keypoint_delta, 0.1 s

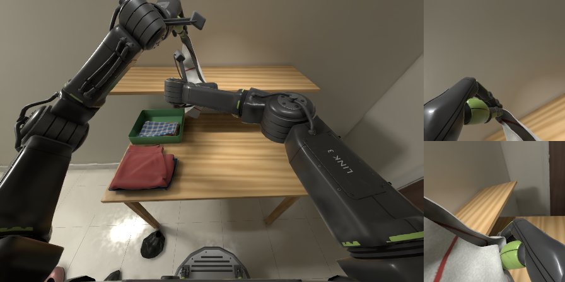R -24 287 570, -12 54 83, 99 0 14, 0, tips 14 41 124, 20 51 126, 2 47 125, -13 47 121, -27 49 109. L -93 86 563, 12 64 76, 0 76 -65, 0, tips 17 -42 126, 23 -52 126, 8 -49 126, -13 -47 122, -28 -49 109. Base. Head 0 46. Camera 679, 0 72 69, 100 0 0

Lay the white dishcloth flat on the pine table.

R508494500499505497499505497t504528486i499482492m502492495r500500500l500501500 L500500500t501468485i496519492m497510494r500500500l500500500 B500500500
